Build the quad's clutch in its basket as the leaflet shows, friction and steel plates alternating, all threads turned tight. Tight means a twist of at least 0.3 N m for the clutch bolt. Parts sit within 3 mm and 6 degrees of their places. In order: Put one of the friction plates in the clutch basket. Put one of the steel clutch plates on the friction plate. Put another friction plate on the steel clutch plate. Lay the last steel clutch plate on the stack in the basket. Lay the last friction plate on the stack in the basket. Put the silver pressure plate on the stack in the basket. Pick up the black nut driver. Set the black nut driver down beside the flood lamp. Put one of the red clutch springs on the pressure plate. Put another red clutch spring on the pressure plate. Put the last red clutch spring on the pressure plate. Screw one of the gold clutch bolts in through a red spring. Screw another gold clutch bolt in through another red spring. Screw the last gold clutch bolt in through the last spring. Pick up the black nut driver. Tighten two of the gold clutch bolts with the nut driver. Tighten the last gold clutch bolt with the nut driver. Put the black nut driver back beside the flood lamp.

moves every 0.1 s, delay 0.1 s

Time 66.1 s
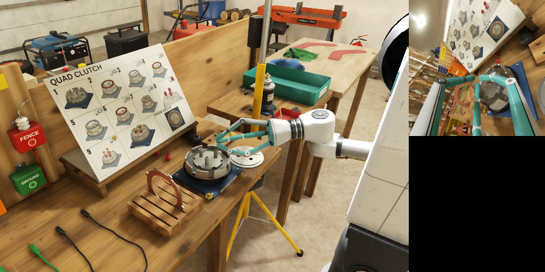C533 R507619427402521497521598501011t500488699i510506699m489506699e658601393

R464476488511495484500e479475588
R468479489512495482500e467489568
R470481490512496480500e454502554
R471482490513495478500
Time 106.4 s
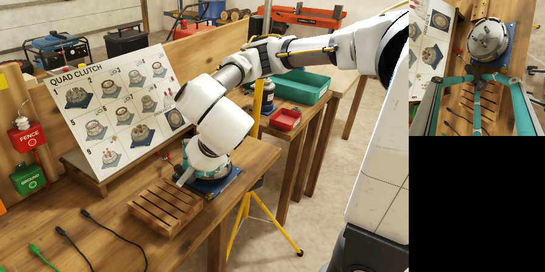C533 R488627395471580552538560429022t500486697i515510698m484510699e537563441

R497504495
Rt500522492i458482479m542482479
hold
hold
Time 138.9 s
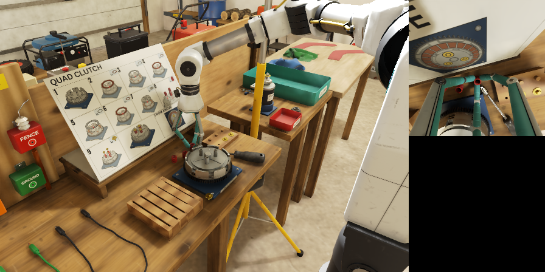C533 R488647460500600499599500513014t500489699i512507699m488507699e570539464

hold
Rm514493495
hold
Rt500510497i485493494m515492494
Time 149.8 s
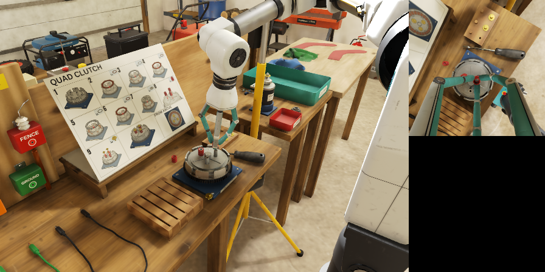C533 R508624428492599515580515442013t500487698i511506699m489507699e581521465

R501500498
hold
hold
R499501498500500498500
R499503498501500496500
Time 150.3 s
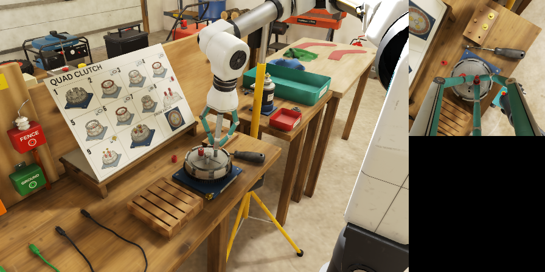C533 R509624428493599515580515442013t500487698i511506699m489507699e581522465

R499506498
R499507498501500497500t500509497i484492493
R500509498
R500510499
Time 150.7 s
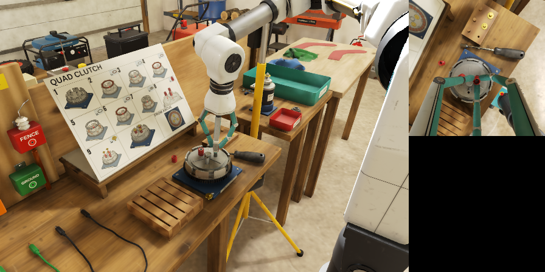C533 R508627427497599516581512442013t500487698i510506699m489507699e577523465

R500511499
R500511499e499503500
R500508498
hold
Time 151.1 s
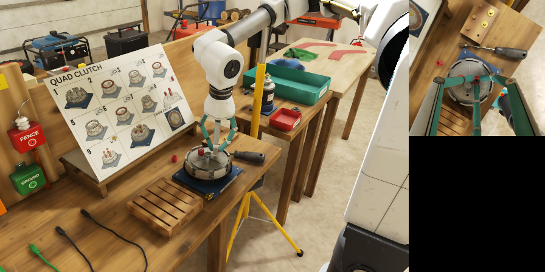C533 R508631428497599516581512442013t500487698i510506699m488507699e576524465

R500501498
hold
hold
Rt500505498i492496497m508496497
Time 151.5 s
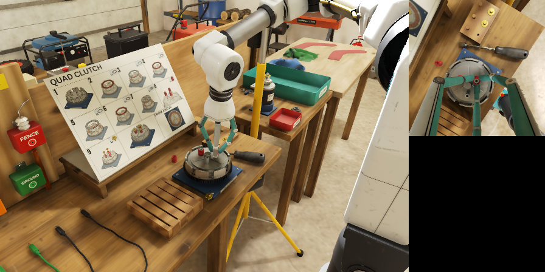C533 R508631428497599516581512442013t500487698i511506699m489507699e576524465

Rt500501500i500500501m500500501
Rt500499500i501501500m499500500
Rt500499500i501501500m499501500
Rt500498499i501501499m498501499
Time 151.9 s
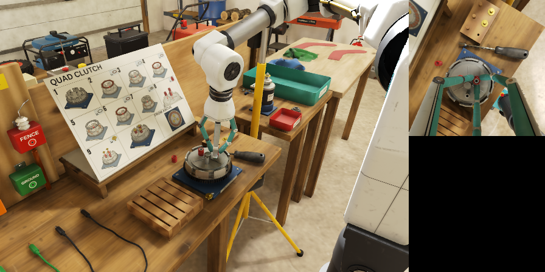C533 R508631428497599516581512442017t500485699i513507699m487507699e576524465

Rt500497500i502501500m498501500
Ri502501500m498501500
Ri503502500m498501500
R500493499m498501500
R500482499t500499500i502501500m498501500
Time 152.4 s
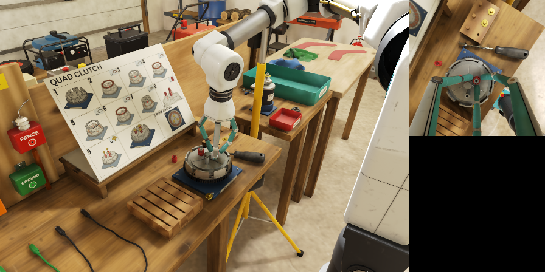C533 R508631428497599516581512442023t500482699i516509699m485509699e576524465

R496471500500497500500t500498501
R489466503499492499500
R479471508498484497500
R467483514497476495500
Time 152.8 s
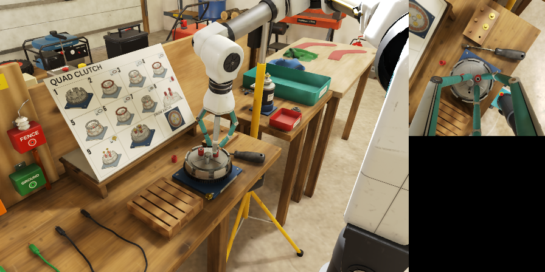C533 R507623428496599515583511446027t500480700i517510699m483510699e577520465

R455496519495468494500
R448509522494460494500e472510495
R445519524493456495500e466518493
R447527523493454496500e465523492
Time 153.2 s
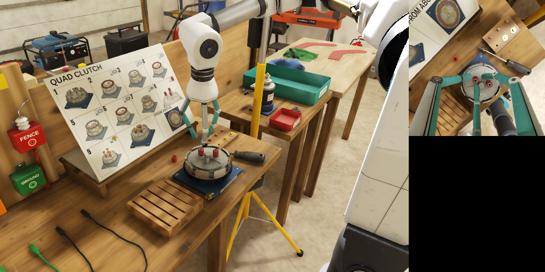C533 R493622434499600509597503477027t500480700i517510699m483510699e568522463

R453532520494458497500e467527491
R462536516495464499500e471528491
R472535512496473500500e477526492
R482531507497481501500e484522494
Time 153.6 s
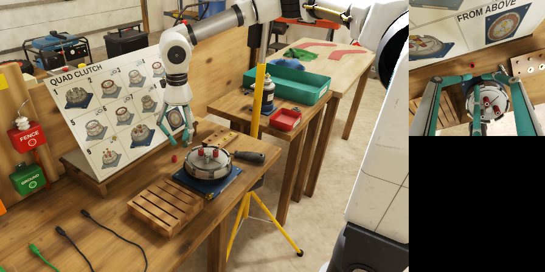C533 R479633440501600501598499521027t500480700i517510699m483510699e558530460

R490523504499489501500e490517496
Re498511499
hold
hold
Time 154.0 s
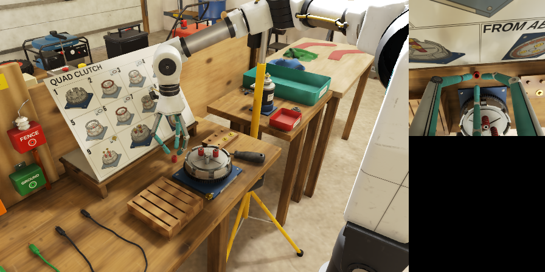C533 R475640442501600500594499533027t500480700i517510699m483510699e556534459

R500499498500500500500
hold
hold
R500504499
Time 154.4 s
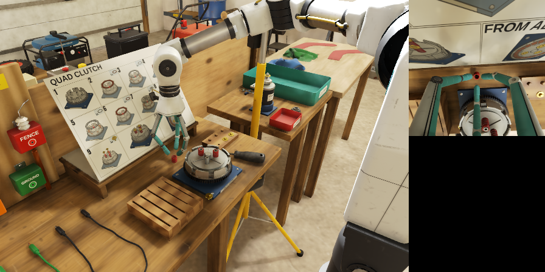C533 R475640442501600500594500533027t500480700i517510699m483510699e556534459

R499510499
R499514499
R500514499
R500513498
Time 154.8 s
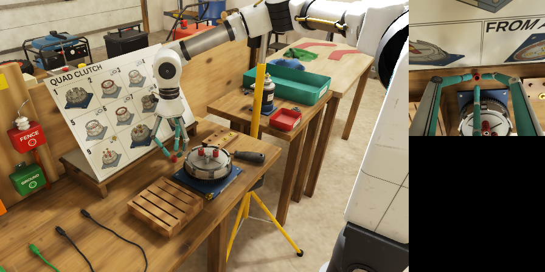C533 R474643442501600500594499533027t500480700i517510699m483510699e555536458

R501511499
R500507499
hold
hold
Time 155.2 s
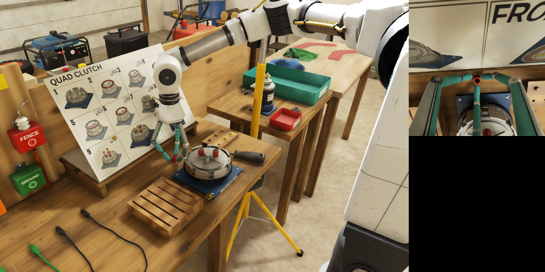C533 R474647442501600500594500533027t500480700i517510699m483510699e554538458

hold
R501499498t500505500i496498500m503498500
hold
Rt500505500m503498501
Rt500505500i496498500m503498500
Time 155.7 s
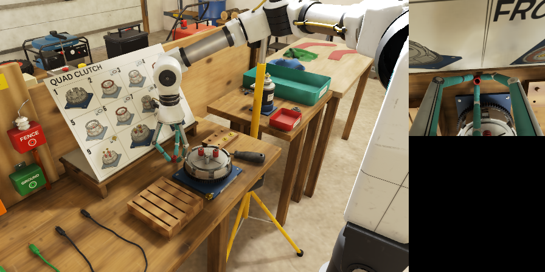C533 R474647442501600500594500533020t500484700i514508699m485508699e554538458

Rt500505500m504498500
Rt500501500i501500500m501500500
Rt500505498i495496498m506496498
Rt500509496i488493495m512493495
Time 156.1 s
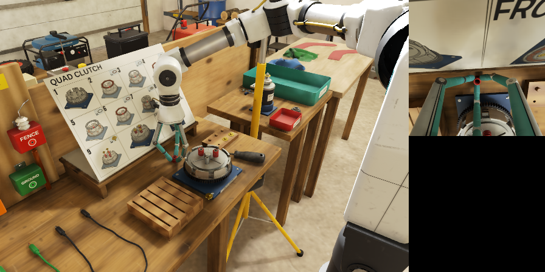C533 R474647442501600500594500533016t500487700i513508700m487508700e554538458

Rt500512495i483490493m516490493
hold
hold
Ri485491494
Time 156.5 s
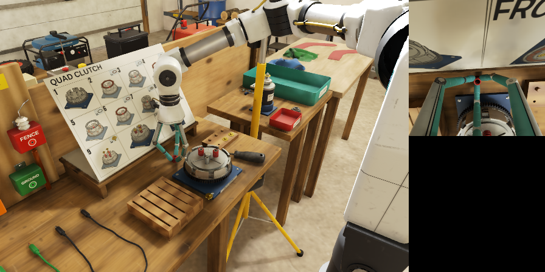C533 R474647442501600500594500533013t500489699i512507699m488507699e554538458

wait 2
R500490499
R501481498
R502470497500504500500
R505463494500509500500
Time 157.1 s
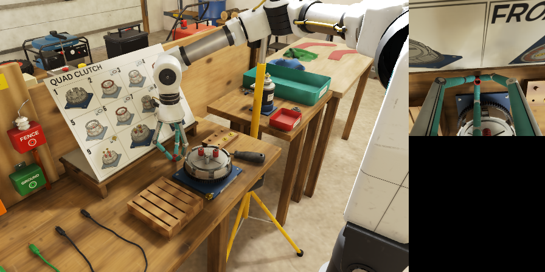C533 R474645442501600500594500533013t500489699i512507699m488507699e555537458

R511459489500516500500
R518459483500523500500
R525461478500530500500
R530464474500535500500e523477507
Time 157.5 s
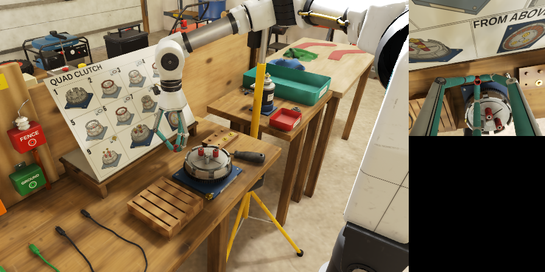C533 R478632439500600500599500516013t500489699i512507699m488507699e561529461

R533468471500538499500i484492494e524479507
R535472469500538499500e524479506
R536478467500537499500
R537484468500535499500
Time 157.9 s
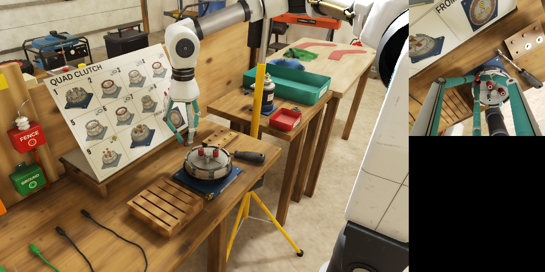C533 R488623430500600500597500476013t500489699i511508699m488507699e568522463

R535493469499530499500
R531501473499524499500
R522509479499517499500
R514514486500511499500
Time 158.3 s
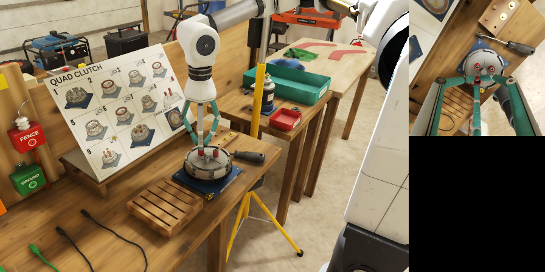C533 R499621421500600499585500447013t500489699i511508699m488507699e573521464

R507512492
hold
hold
hold
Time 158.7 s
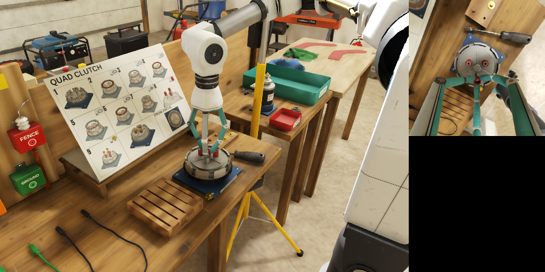C533 R502624419500600499581499441013t500489699i511508699m488507699e572523464

Rt500510497i484490493m516492494
hold
R500501499
R499504501499500499500
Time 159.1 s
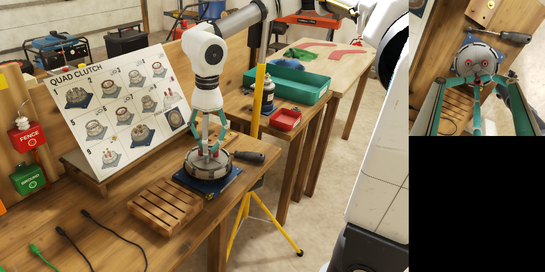C533 R502624419501600499581499441013t500489699i511507699m488507699e572523464

R499507501498500498500
R499509501
R499511500
R500514499
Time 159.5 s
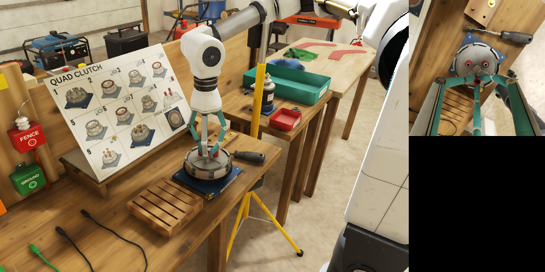C533 R501627419502600498581497441013t500489699i511507699m488507699e571525464

R500513498
hold
hold
hold
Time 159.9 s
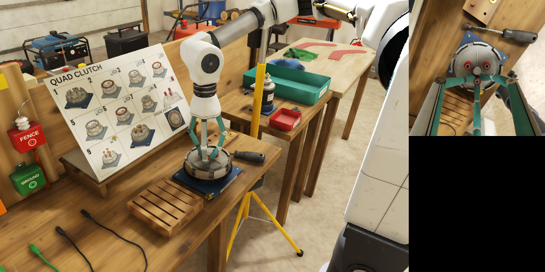C533 R501631419502600497581496441013t500489699i511507699m488507699e570526464

hold
Rt500507498i488494496m512493496
Rt500503500i496498499m504498499
Rt500499500i501500500m499500500
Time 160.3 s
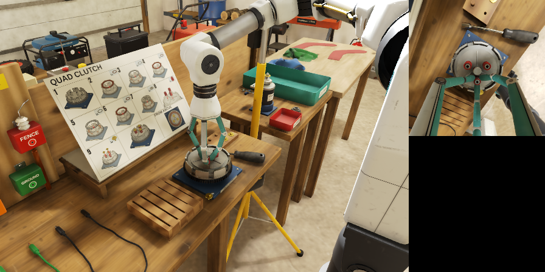C533 R501631419502600497581497441014t500488699i512507699m488507699e570526464

Ri501501500m499501500
Rt500498499i501501499m499501499
Rt500498500i502501500m498501500
Rt500496500i503502500m497502500
Rt500496500
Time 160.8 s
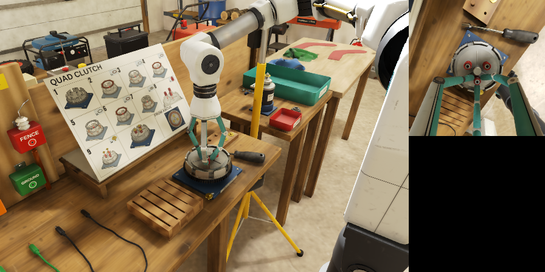C533 R501631419502600497581497441020t500485699i514509699m486509699e570526464

Rt500496500i502501500m498501500
Rm499500500
R501498499
R500492499
R500486499
